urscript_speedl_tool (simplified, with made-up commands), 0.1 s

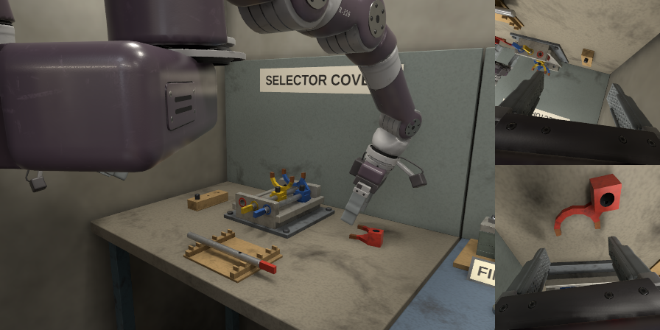R 241 294 801, -31 93 18, -51 0 -86, 86. L -303 200 819, 71 53 46, -61 12 79, 94. Camera 345, 0 22 97, 100 1 0

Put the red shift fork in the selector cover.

right: speedl(in_tool([0.013, 0.009, 0.062, 0.00, 0.00, 0.00]), a=5)
right: rq_move(21)
left: speedl(in_tool([0.000, 0.000, 0.000, 0.00, 0.00, 0.00]), a=5)
left: rq_move(1)
